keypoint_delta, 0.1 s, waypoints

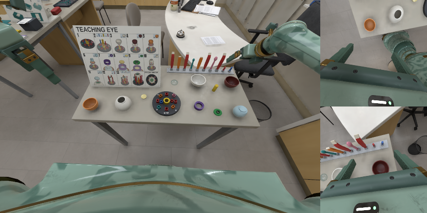R 417 351 494, 2 82 58, 100 0 -4, 110. L -350 216 247, 0 100 0, 89 0 -45, 110. Base. Camera 498, 0 86 52, 100 0 0

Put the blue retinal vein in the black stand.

R500512500500500500500500500 L500514499500500502500500502 B500500500
